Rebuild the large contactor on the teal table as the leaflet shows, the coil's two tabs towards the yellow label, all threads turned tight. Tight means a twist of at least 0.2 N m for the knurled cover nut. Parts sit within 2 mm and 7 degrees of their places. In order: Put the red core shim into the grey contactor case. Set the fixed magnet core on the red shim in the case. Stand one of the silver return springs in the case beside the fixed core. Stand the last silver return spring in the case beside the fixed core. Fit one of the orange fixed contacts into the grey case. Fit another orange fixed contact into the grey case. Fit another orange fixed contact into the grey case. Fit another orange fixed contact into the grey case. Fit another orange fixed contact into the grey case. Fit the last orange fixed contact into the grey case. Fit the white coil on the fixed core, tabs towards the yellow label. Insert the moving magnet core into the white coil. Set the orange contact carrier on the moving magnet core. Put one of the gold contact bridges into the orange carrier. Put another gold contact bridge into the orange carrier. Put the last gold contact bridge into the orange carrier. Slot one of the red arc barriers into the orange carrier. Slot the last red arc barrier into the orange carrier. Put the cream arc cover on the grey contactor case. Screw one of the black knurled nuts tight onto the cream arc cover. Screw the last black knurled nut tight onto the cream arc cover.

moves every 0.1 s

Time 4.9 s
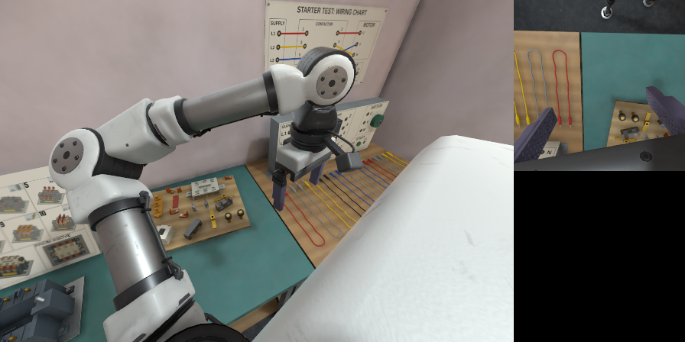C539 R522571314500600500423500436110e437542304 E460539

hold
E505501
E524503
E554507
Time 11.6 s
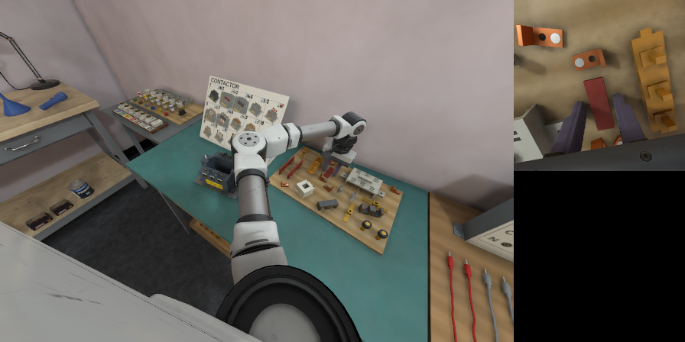C547 R577634371500600499425501566034e495575335 E520547

hold
hold
hold
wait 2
R500495500
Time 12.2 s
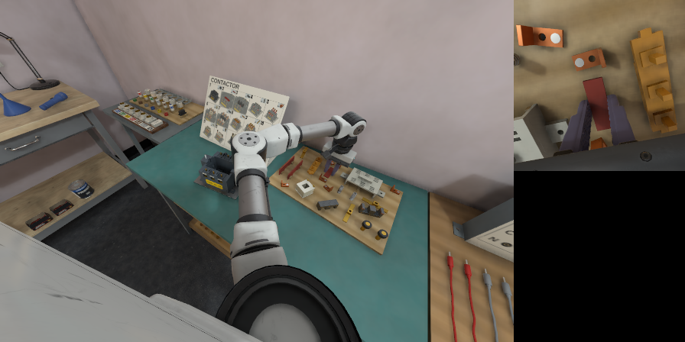C547 R577634371500600499424501566021e495575335 E520547

R500487500
R500477500
R500469500500498500500
R494467500500494500500
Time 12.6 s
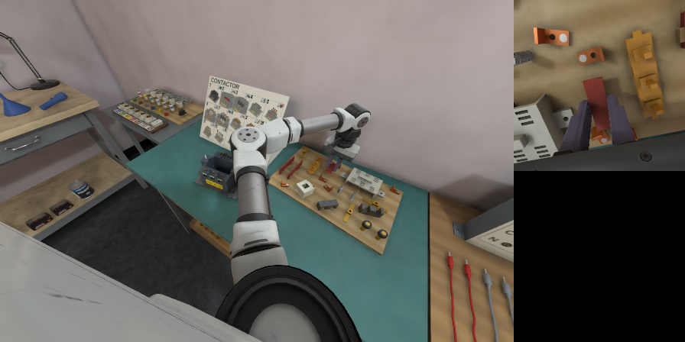C547 R577626371500600499424501565021e495571334 E520547

R485470500500488500500
R471475499500482500500
R458478498499478500500
R447481498499475500500
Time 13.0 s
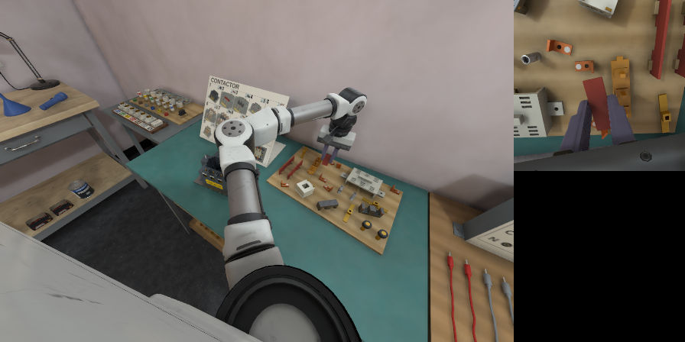C547 R566614371501600500411501545021e485564332 E520547

R441483498499474500500
R438486497500473500500
R437488497500473500500
R437489497500473501500
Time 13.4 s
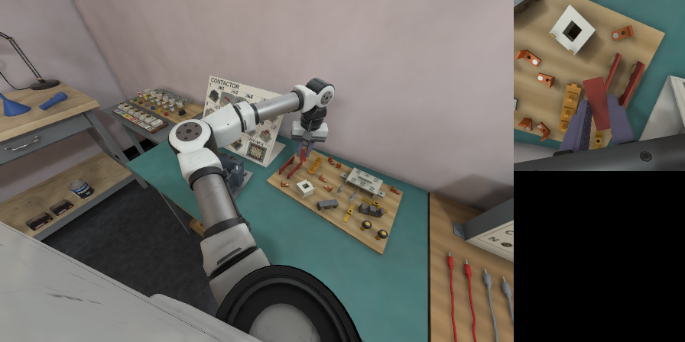C547 R540608370501600500400501507021e463560323 E520547

R437490497499474501500
R437491497499474500500
R437492498500474500500
R436493498500474500500
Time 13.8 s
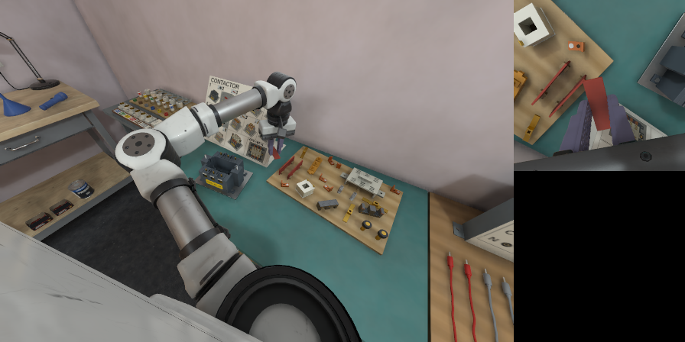C547 R513604369501600500405501468021e446558310 E520547

R436494497499474500500
R438495497499474500500
R441495498500474501500
R447496498500476501500
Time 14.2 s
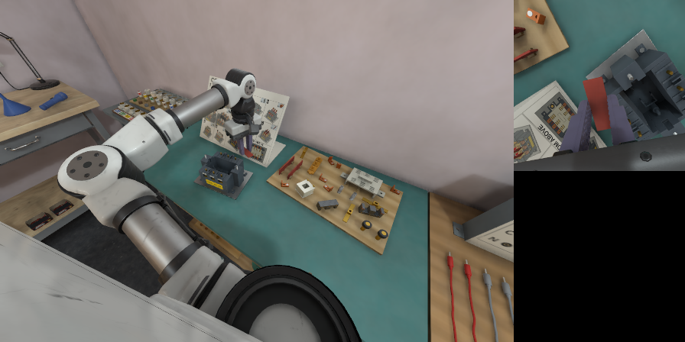C547 R487602368501600500424501435021e434557296 E520547

R453498498500479501500
R461500498500481500500
R468501499500483500500
R477503499500486500500
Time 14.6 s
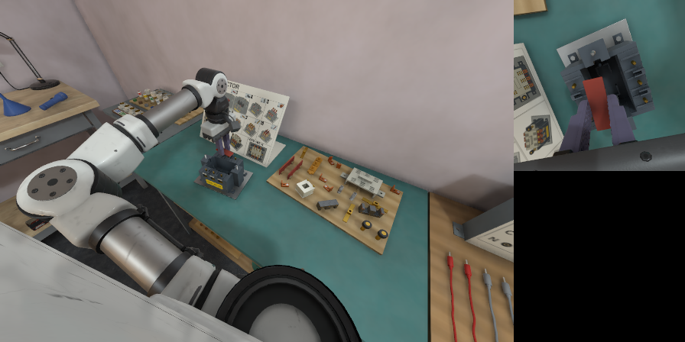C547 R471601367501600500444501417021e429556288 E520547

R485505500500489501500
R492505500500492501500
hold
hold
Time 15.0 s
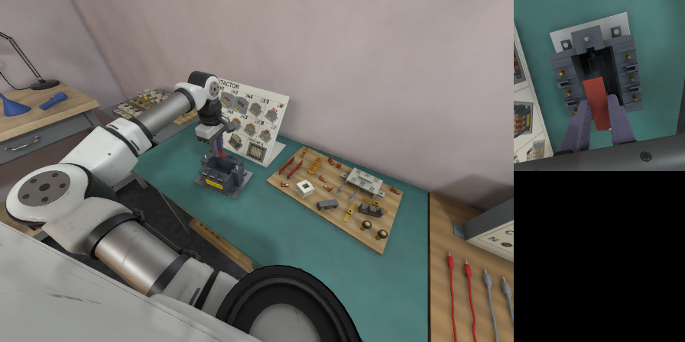C547 R465603367500600500457500410021e428556286 E520547

hold
R501508499
R502518498500499500500
R502529498
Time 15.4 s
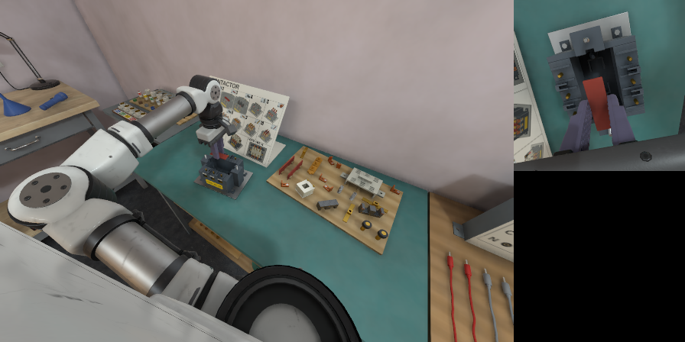C547 R466606367500600500457500410021e427558286 E520547

R501535498
R500536499
R500534500
R501529500
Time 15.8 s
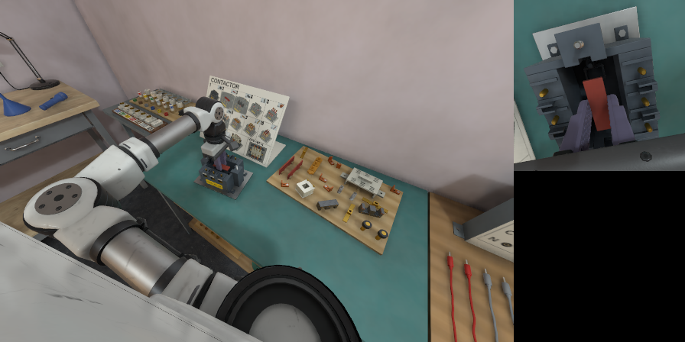C547 R466619366500600500458500409021e426565286 E520547

R501523500
R500516499
R500510500
R500505500
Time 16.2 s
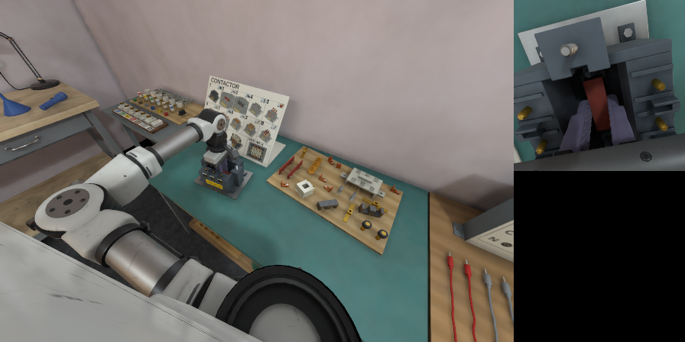C547 R466629366500600500458500409021e425569286 E520547

hold
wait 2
R500500500
R500502500500501499500
hold
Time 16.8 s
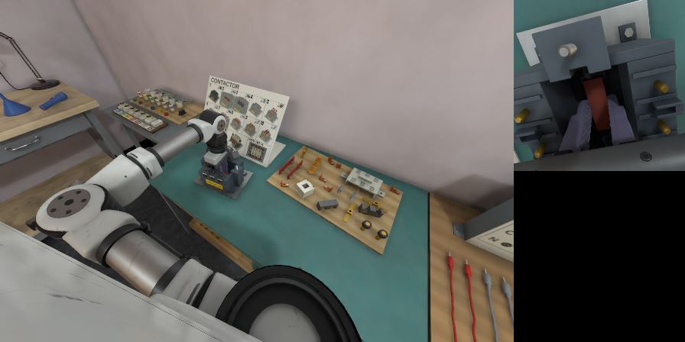C547 R466629366501600500457500410021e425569286 E520547

R500502500
R500502500
R500503500
R500503500
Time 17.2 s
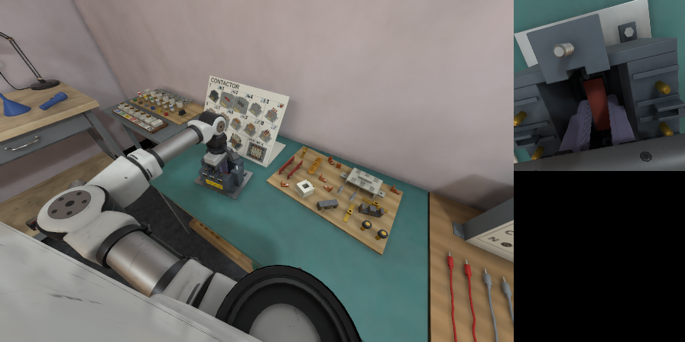C547 R466630366501600500457500410021e425570286 E520547

R501504500
R501504500
R500505500
R500505500
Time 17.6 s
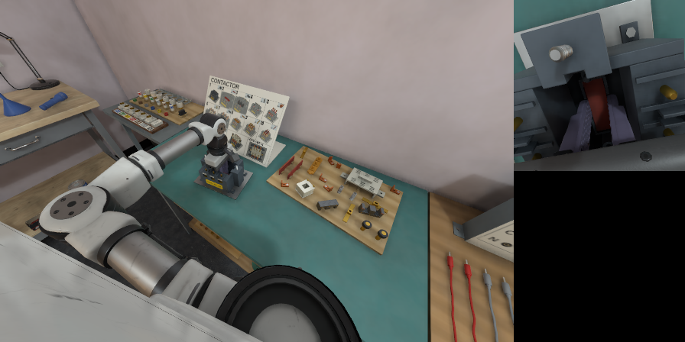C547 R466632366501600500457500410021e425571286 E520547

R500504500
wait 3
R500500500500500500510
R500500500500500500507
hold
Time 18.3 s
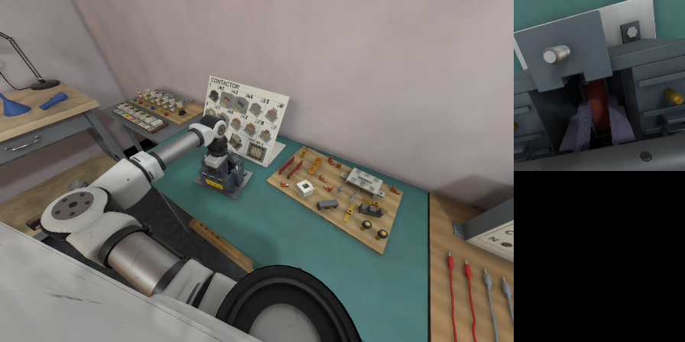C547 R466633366501600500457500410021e425571286 E520547

hold
hold
hold
R500496500
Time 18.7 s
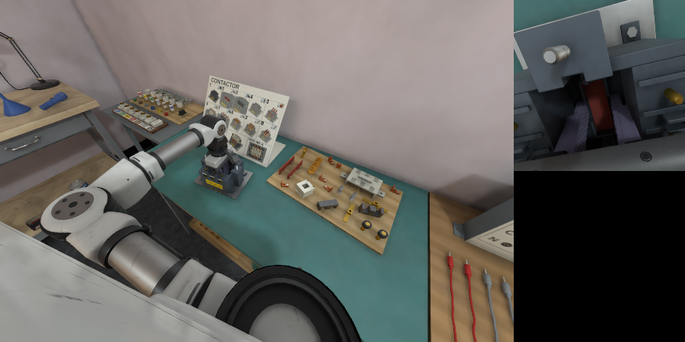C547 R466633366501600500457500410028e425571286 E520547

R500488500
R500477500
R500466500
R499461500
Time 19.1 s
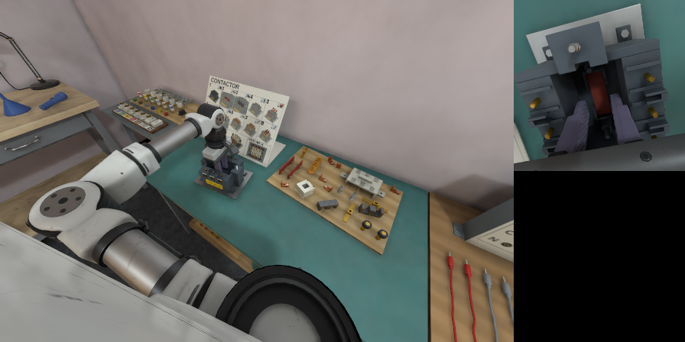C547 R466622366501600500457500410028e425567285 E520547

R499461501
R502467500500499500500
R507475498
R516484495500499500500
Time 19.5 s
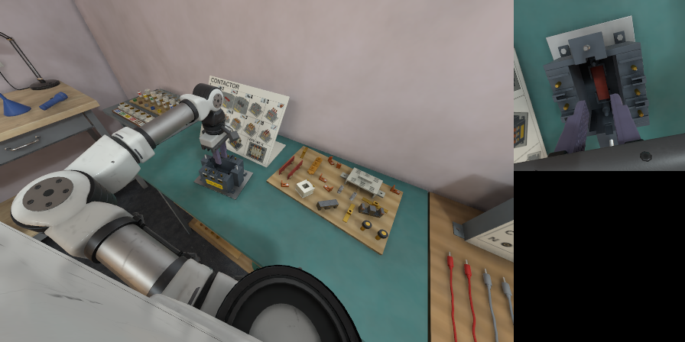C547 R468609366501600500458501409028e426560285 E520547

R528490491
R541495487500499500500
R552498484500498500500
R558499482
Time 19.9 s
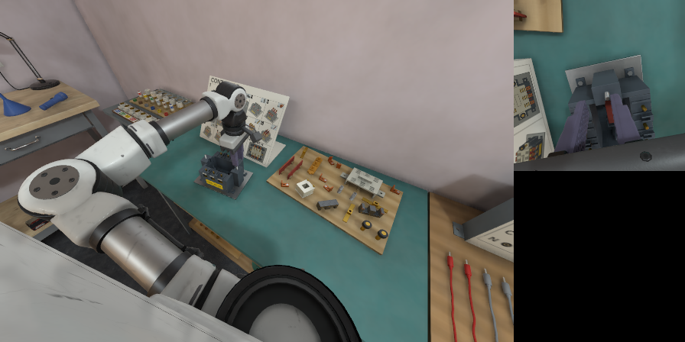C547 R486607360501600500459500409028e429556288 E520547

R562500481500499500500
R563501480500498500500
R563502480
R563503480499498499500
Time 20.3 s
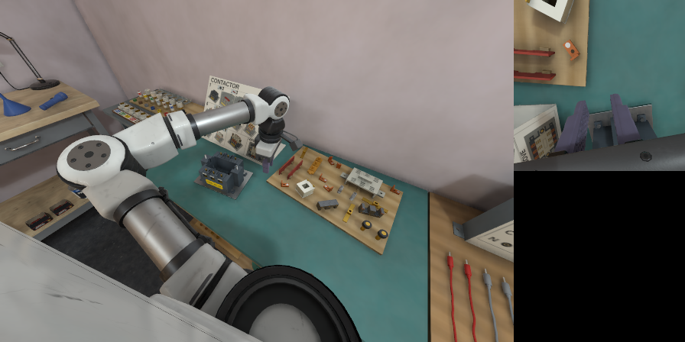C547 R513608351500600500461500408028e437553298 E520547

R563504480
R562504480500499499500
R562504480500499500500
R562505480500498500500
